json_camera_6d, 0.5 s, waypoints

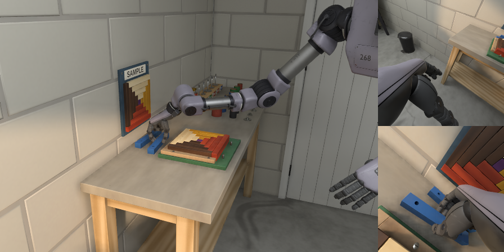R -126 57 1301, -2 93 36, -96 -12 24, 26, tips 15 26 125, 22 68 125, 5 67 126, -11 40 66, -27 38 59. L 456 160 888, -14 47 87, 83 -43 36, 96, tips 15 12 123, 26 -105 124, 5 -106 125, -16 -106 122, -40 -102 103. Base. Camera 1387, 2 -93 -36
{"right": {"position": [-0.126, 0.057, 1.301], "rotation": [-0.263, 0.342, -0.902, -0.965, -0.116, 0.237], "gripper": 0.026, "thumb": [0.015, 0.026, 0.125], "index": [0.022, 0.068, 0.125], "middle": [0.005, 0.067, 0.126], "ring": [-0.011, 0.040, 0.066], "little": [-0.027, 0.038, 0.059]}, "left": {"position": [0.456, 0.160, 0.888], "rotation": [-0.540, -0.776, 0.325, 0.829, -0.425, 0.363], "gripper": 0.096, "thumb": [0.015, 0.012, 0.123], "index": [0.026, -0.105, 0.124], "middle": [0.005, -0.106, 0.125], "ring": [-0.016, -0.106, 0.122], "little": [-0.040, -0.102, 0.103]}, "base": [0.000, 0.000, 0.000]}

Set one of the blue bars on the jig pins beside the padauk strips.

{"right": {"position": [-0.126, 0.057, 1.302], "rotation": [-0.263, 0.342, -0.902, -0.965, -0.116, 0.237], "gripper": 0.008, "thumb": [0.016, 0.041, 0.121], "index": [0.022, 0.061, 0.123], "middle": [0.005, 0.060, 0.123], "ring": [-0.011, 0.040, 0.061], "little": [-0.027, 0.038, 0.056]}, "left": {"position": [0.456, 0.160, 0.888], "rotation": [-0.540, -0.776, 0.325, 0.829, -0.425, 0.363], "gripper": 0.096, "thumb": [0.015, 0.012, 0.123], "index": [0.026, -0.105, 0.124], "middle": [0.005, -0.106, 0.125], "ring": [-0.016, -0.106, 0.122], "little": [-0.040, -0.102, 0.103]}, "base": [0.000, 0.000, 0.000]}
